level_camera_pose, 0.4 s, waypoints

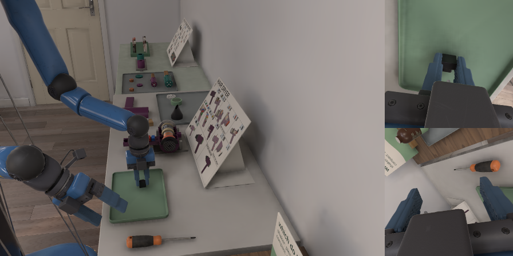R -198 588 626, 69 72 10, -72 65 24, 94. L -174 770 983, 0 100 0, -97 0 -24, 23. Base. Camera 802, 0 49 87, 100 -1 0
R450647406569572510428565524094 L457693496500600500403500476023 B500500500

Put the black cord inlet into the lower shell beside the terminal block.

R450647407 L456685497500600500404500473000
